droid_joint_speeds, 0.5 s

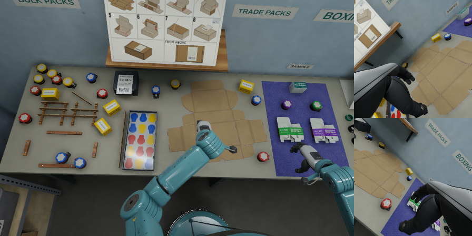R joints -2 28 -11 118 14 -72 22, 401 -270 216, 0 0 -100, 100 1 0, 63, tips 15 8 125, 21 86 126, 4 87 125. L joints 31 17 -47 97 10 -85 52, 471 106 227, -10 -2 -100, -99 -9 10, 67, tips 15 -6 125, 21 -88 125, 4 -89 125. Torso joints 526. Base. Camera 178 244 1095, 40 -4 -92, 2 -100 5

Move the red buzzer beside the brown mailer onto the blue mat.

[0.44, -0.23, -0.21, -0.19, -0.13, -0.25, 0.03, 0.33, 0.000, 0.000, 0.000, 0.000, 0.000, 0.000, 0.000, 0.000, 0.000, 0.44, -0.03, 0.23, -0.69, 0.33, 0.15, -0.39, 0.27, 0.000, 0.000, 0.000, 0.000, 0.000, 0.000, 0.000, 0.000, 0.000, 0.000, 0.000, 0.000, 0.000]
